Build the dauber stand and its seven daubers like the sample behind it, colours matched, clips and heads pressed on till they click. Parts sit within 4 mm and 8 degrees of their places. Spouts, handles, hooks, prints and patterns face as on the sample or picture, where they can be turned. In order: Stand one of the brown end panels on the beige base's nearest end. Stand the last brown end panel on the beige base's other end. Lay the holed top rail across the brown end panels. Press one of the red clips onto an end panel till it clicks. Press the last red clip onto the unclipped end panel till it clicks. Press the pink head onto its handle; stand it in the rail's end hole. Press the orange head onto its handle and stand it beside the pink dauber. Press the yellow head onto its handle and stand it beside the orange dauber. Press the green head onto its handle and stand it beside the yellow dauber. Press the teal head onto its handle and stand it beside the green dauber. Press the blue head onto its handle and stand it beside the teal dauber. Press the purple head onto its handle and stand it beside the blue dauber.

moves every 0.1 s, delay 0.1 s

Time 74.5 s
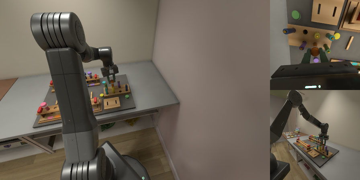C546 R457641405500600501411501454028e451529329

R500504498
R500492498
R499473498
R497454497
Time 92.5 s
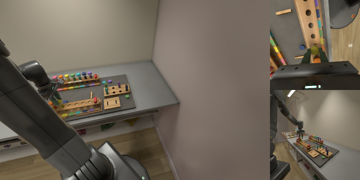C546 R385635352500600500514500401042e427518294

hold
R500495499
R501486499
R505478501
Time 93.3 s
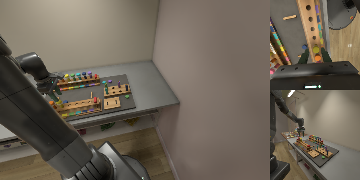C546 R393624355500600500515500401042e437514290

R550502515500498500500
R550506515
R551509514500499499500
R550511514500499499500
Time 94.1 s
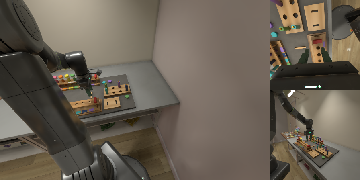C546 R436631368499600500519500402042e448515298

R548517515
R548516514501499499500
R548517514501499499500
R547518514500498499500
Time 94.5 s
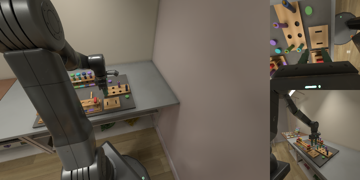C546 R458639375500600500521500402042e453518308

R546518514
R544519513500499500500
R542518512501499500500
R533516509
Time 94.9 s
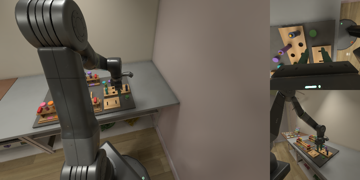C546 R478647381499600499523500403042e461523320

R521511505500499499500
R510507502
R503502501
hold
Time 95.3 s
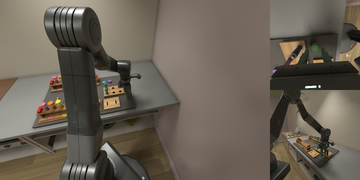C546 R486652384500600499524500403042e464526324

hold
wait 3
R499500498
R498500498
hold
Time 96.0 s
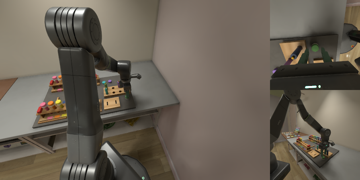C546 R486652384500600500524500403042e464526324

hold
R500499499
R500500499
R500507499
R500515499
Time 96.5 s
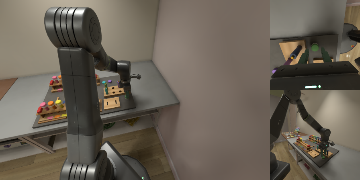C546 R486653384500600500524500403042e464526325

R501518499
R500516499
R500509499
hold
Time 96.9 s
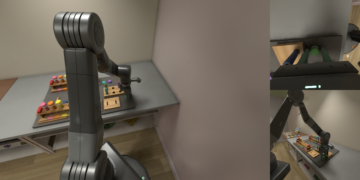C546 R486660384500600500524500403042e464529329

hold
hold
R499500499500500500476
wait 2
R500499499
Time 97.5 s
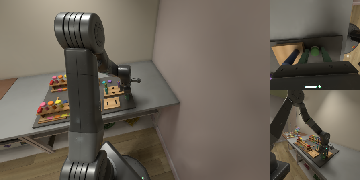C546 R486660384500600500524500403029e464529329

hold
hold
R500495499
R500487499
R498474500
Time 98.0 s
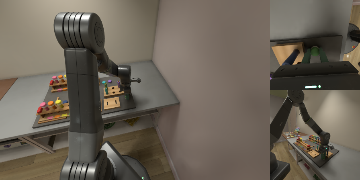C546 R486659383500600499524499403028e464528327

R496460501
R488456504
R475460510
R464469515
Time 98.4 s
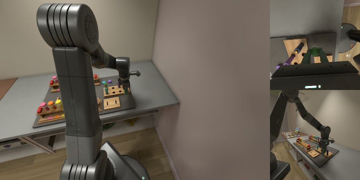C546 R482642385500600500524500403028e461522318

R458479518
R455487519
R453493520501499500500
R454499519
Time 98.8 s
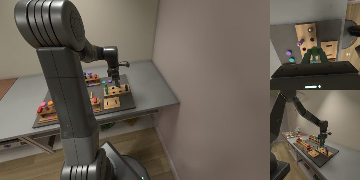C546 R466634392501600499524499403028e455522317

R457503517500499501500
R467505514
R479506508
R489505503
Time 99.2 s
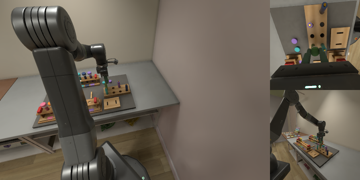C546 R447635401500600500526499403028e447526323

hold
hold
hold
hold
hold
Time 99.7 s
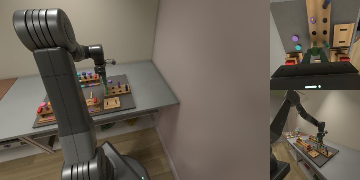C546 R445637401500600500526500403028e446527324

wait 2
R501501498
R501503498
R500505499
R500506499
R500507499
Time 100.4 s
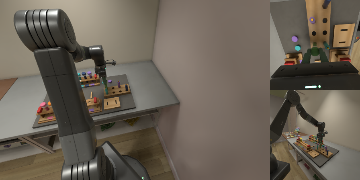C546 R445638401500600500526500403028e446527325

R500508498
R500511498
R500514498
R500514498
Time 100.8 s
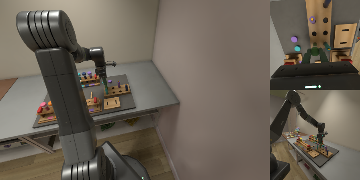C546 R445640402500600501526501403028e446528326

R500514498
hold
hold
R499503498
R499492498
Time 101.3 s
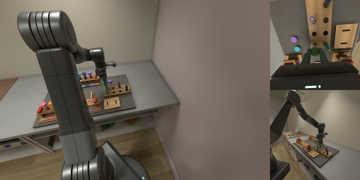C546 R445641402500600501526501403028e446528326

R500474498
R498459497
R490460489
R479468479
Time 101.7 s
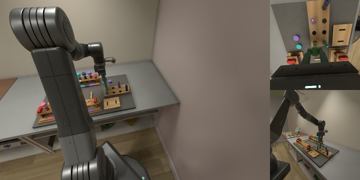C546 R444629400500600500526500403028e446523318

R470476471
R464484465
R461490463500499500500
R460494462
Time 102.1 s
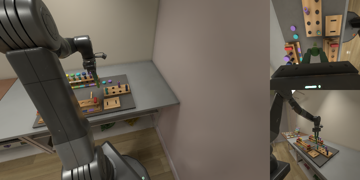C546 R430620388500600500526500403028e444518305

R460497462
R460498462
R460500463
R461502463
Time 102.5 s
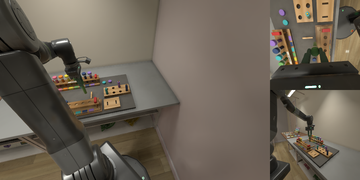C546 R413619371501600501526500404028e441515294

R463504465499499501500
R467506468
R476506478
R486506487500500500500
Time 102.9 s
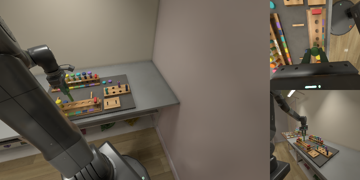C546 R399620358500600500527500404028e439514290

R494503494
hold
hold
hold
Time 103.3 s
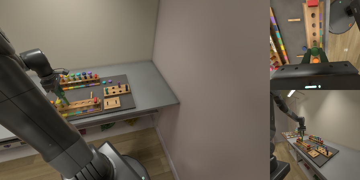C546 R395622354500600500527500404028e437514289

hold
hold
R501500500
hold
R501500500
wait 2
R501504499
R501509499
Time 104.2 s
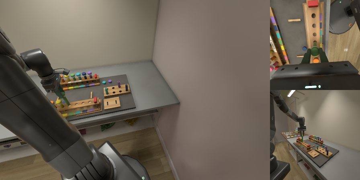C546 R395623355500600500527500404028e437514289

R500511500
R500511500
R501513499
R501516499
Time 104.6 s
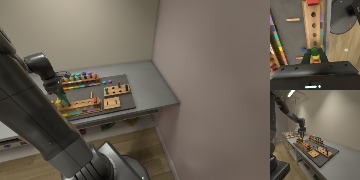C546 R395628355500600500527500404028e435515292

R500517499
R500517499
R501512499
R501508500
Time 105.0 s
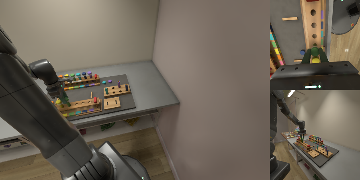C546 R395636355500600500527500404028e432517294

hold
hold
R500500499
hold
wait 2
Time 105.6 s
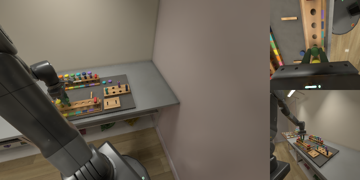C546 R395637355500600500527500404028e431517295

R501500499500500500514
hold
hold
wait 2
R500499500
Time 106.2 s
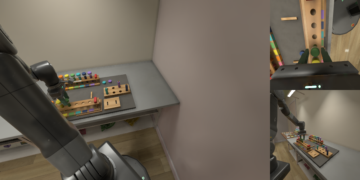C546 R395637355500600500527500404042e431517295

R500494500
R500485499
R501479500
R502477501
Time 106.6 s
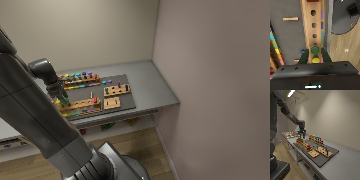C546 R395631355500600500527500404042e434516293

R507481511
R516489525
R523497537500501500500
R526503544
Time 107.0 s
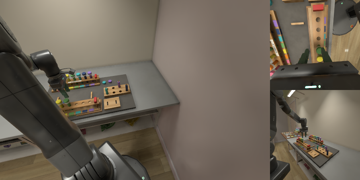C546 R401626365500600500527500404042e436516296

R528507546
R528509546
R528511545500501500500
R528512545
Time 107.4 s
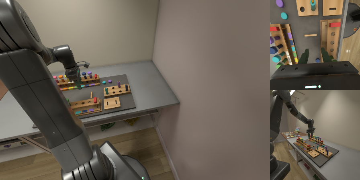C546 R413630386500600499526499403042e435522311

R528514544501501500500
R527515544
R526517543
R526520542
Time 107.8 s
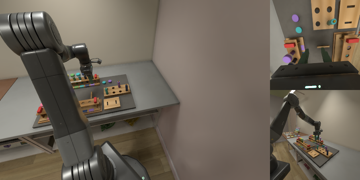C546 R425637406500600499525499403042e437531327

R524523539501501500500
R521526534
R516525524
R508519513
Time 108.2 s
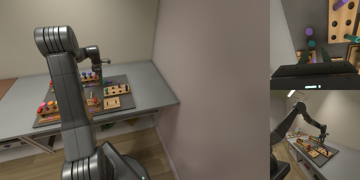C546 R434649421500600499524499403042e439542341

R503511504
hold
R500500499
hold
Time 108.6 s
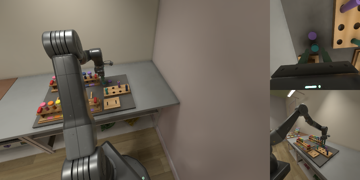C546 R435652422500600500524500403042e439544343

hold
hold
hold
R499498498
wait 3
R500507498
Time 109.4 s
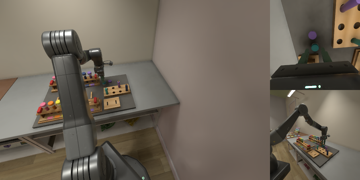C546 R435652422500600500524500403042e439544343

R501515498
R500518499
R500516499
R500510498
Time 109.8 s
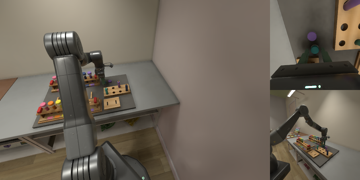C546 R435658422500600500524500403042e438547346

hold
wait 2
R500499499500500500476
hold
hold
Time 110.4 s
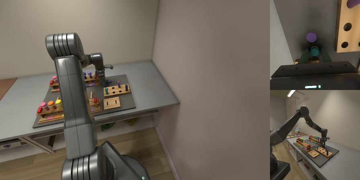C546 R435660422500600500524500403042e438548346

hold
hold
R500499499
R500498499
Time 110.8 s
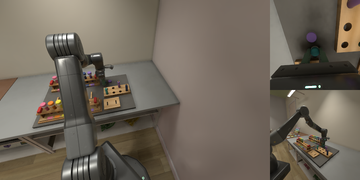C546 R435660422500600500524500403028e438548346

R501492498
R502483495
R505473486
R508467477
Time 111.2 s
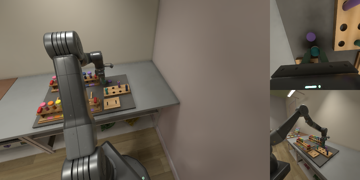C546 R435655421500600500524500403028e439546344

R511466470
R513470464
R515475460
R516480459500499500500
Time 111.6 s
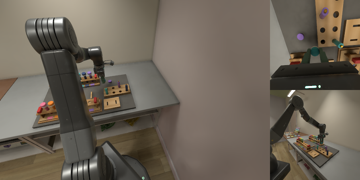C546 R441640405500600500524500403028e444530328

R515485461
R513489465
R509495475
R506500485
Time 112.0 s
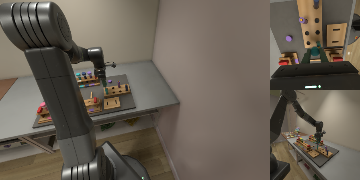C546 R447636391500600501525501403028e448522316

R503501493
R500500497
hold
hold
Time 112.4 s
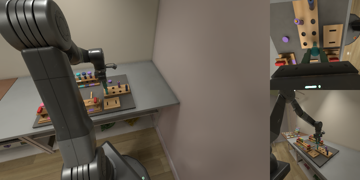C546 R448636389500600500525500403028e448521315

hold
R500499499
R500500499
R500503499
R500505499
R500506499
R500506499
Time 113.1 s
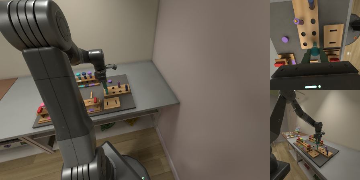C546 R448638389500600500525500403028e448522316

R500507499
R500510499
R500513498
R500514498
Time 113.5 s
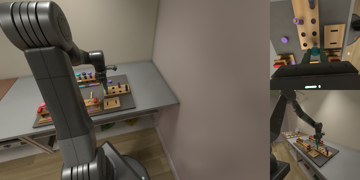C546 R448640390500600501525501403028e448523318

R500514498
R500515498
hold
hold
